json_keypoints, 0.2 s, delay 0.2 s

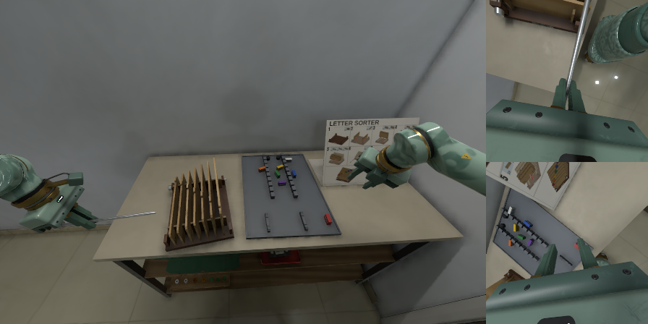R 506 -373 992, 35 0 -94, -60 -77 -22, 40. L 378 421 962, 4 -27 -96, -99 -16 1, 7. Base. Head 0 42. Camera 143 0 1398, 74 0 -67, 0 -100 0
{"right": {"points": [464.9, -373.6, 1104.2, 524.4, -350.0, 998.3, 488.4, -396.2, 984.9]}, "left": {"points": [373.2, 453.4, 1077.1, 364.4, 419.2, 961.7, 390.8, 423.4, 961.5]}, "base": [0.0, 0.0, 0.000], "head": [0.001, 0.734]}

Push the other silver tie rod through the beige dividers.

{"left": {"points": [376.5, 467.0, 1054.5, 371.3, 433.3, 939.0, 391.0, 436.6, 938.9]}, "base": [0.2, 0.0, 0.001], "head": [0.002, 0.736]}
